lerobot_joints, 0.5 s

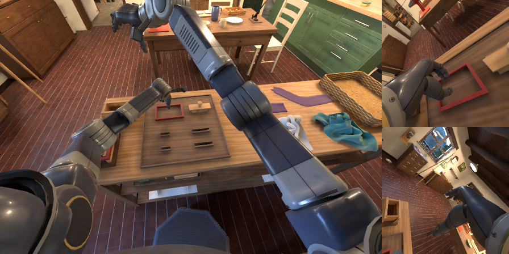R joints -25 91 -36 31 60 -50 -34, 633 281 453, 40 38 -84, 23 84 49, 96, tips 15 -12 123, 21 106 124, 4 106 125, -13 107 122, -28 104 102. L joints 24 62 -71 53 29 -61 51, 693 204 81, 0 -1 -100, -96 -29 0, 27, tips 15 -26 125, 24 -68 125, 6 -68 126, -10 -40 66, -21 -39 59. Torso joints 579. Base. Camera 109 9 672, 59 6 -80, 11 -99 0
{"right_j1.pos": -25.0, "right_j2.pos": 91.4, "right_j3.pos": -35.8, "right_j4.pos": 31.4, "right_j5.pos": 59.6, "right_j6.pos": -50.5, "right_j7.pos": -34.3, "right_grip.pos": 100, "right_thumb_x.pos": 15.0, "right_thumb_y.pos": -12.1, "right_thumb_z.pos": 123.1, "right_index_x.pos": 21.1, "right_index_y.pos": 105.7, "right_index_z.pos": 124.2, "right_middle_x.pos": 3.9, "right_middle_y.pos": 106.3, "right_middle_z.pos": 125.3, "right_ring_x.pos": -12.5, "right_ring_y.pos": 106.7, "right_ring_z.pos": 121.6, "right_little_x.pos": -28.1, "right_little_y.pos": 104.4, "right_little_z.pos": 102.2, "left_j1.pos": 23.6, "left_j2.pos": 62.2, "left_j3.pos": -71.3, "left_j4.pos": 53.4, "left_j5.pos": 29.2, "left_j6.pos": -60.9, "left_j7.pos": 51.0, "left_grip.pos": 28, "left_thumb_x.pos": 15.2, "left_thumb_y.pos": -25.8, "left_thumb_z.pos": 124.6, "left_index_x.pos": 23.6, "left_index_y.pos": -68.0, "left_index_z.pos": 125.3, "left_middle_x.pos": 6.1, "left_middle_y.pos": -67.9, "left_middle_z.pos": 125.5, "left_ring_x.pos": -10.1, "left_ring_y.pos": -39.9, "left_ring_z.pos": 66.1, "left_little_x.pos": -21.4, "left_little_y.pos": -39.0, "left_little_z.pos": 59.4, "t1.pos": 579.2, "forward.pos": 0.0, "left.pos": 0.0, "turn_left.pos": 0.0}

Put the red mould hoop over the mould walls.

{"right_j1.pos": -25.0, "right_j2.pos": 91.4, "right_j3.pos": -35.8, "right_j4.pos": 31.3, "right_j5.pos": 59.7, "right_j6.pos": -50.5, "right_j7.pos": -34.3, "right_grip.pos": 100, "right_thumb_x.pos": 14.9, "right_thumb_y.pos": -12.0, "right_thumb_z.pos": 123.1, "right_index_x.pos": 21.1, "right_index_y.pos": 105.6, "right_index_z.pos": 124.2, "right_middle_x.pos": 3.9, "right_middle_y.pos": 106.3, "right_middle_z.pos": 125.3, "right_ring_x.pos": -12.6, "right_ring_y.pos": 106.7, "right_ring_z.pos": 121.6, "right_little_x.pos": -28.1, "right_little_y.pos": 104.3, "right_little_z.pos": 102.2, "left_j1.pos": 22.8, "left_j2.pos": 62.4, "left_j3.pos": -72.9, "left_j4.pos": 51.9, "left_j5.pos": 30.6, "left_j6.pos": -58.6, "left_j7.pos": 49.8, "left_grip.pos": 28, "left_thumb_x.pos": 15.7, "left_thumb_y.pos": -26.0, "left_thumb_z.pos": 124.5, "left_index_x.pos": 23.1, "left_index_y.pos": -67.8, "left_index_z.pos": 125.4, "left_middle_x.pos": 6.2, "left_middle_y.pos": -68.1, "left_middle_z.pos": 125.6, "left_ring_x.pos": -10.2, "left_ring_y.pos": -40.1, "left_ring_z.pos": 65.8, "left_little_x.pos": -21.2, "left_little_y.pos": -39.1, "left_little_z.pos": 60.2, "t1.pos": 578.9, "forward.pos": 0.2, "left.pos": 0.2, "turn_left.pos": 0.0}
